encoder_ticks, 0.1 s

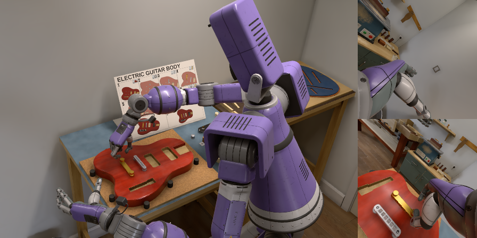R joints 80 15 -69 68 80 -60 -34, 539 58 107, 0 0 -100, 23 97 0, 14, tips 17 27 107, 17 67 108, 7 43 74, -10 40 66. L joints 6 26 48 115 83 -51 54, 431 432 309, 72 -70 0, -69 -71 12, 96, tips 15 12 123, 21 -106 124, 4 -106 125, -13 -107 122. Torso joints 491. Base. Camera -185 1080 1181, 35 -74 -58, -89 -46 5
2958,2214,1268,2826,2955,1366,1663,14,17,27,107,17,67,108,7,43,74,-10,40,66,2111,2346,2598,3356,2993,1472,2667,96,15,12,123,21,-106,124,4,-106,125,-13,-107,122,491,0,0,2048

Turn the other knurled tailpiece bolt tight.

2969,2175,1286,2725,3028,1315,1484,14,17,27,107,17,68,108,7,43,73,-10,40,66,2111,2346,2598,3355,2994,1472,2666,96,15,12,123,21,-106,124,4,-106,125,-13,-107,122,491,0,0,2048
